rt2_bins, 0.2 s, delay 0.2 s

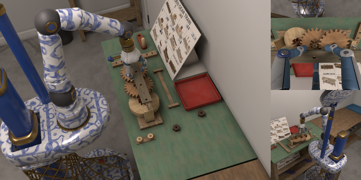R 386 103 1014, 1 1 -100, 51 86 1, 57, tips 0 -35 146, 31 18 146, -34 20 147. Base. Camera 268 -951 2092, 7 66 -75, 96 -25 -13

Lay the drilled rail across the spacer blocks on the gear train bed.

0 127 128 121 128 128 128 180 128 128 128 128 128 128 128 128 128 128 128 128
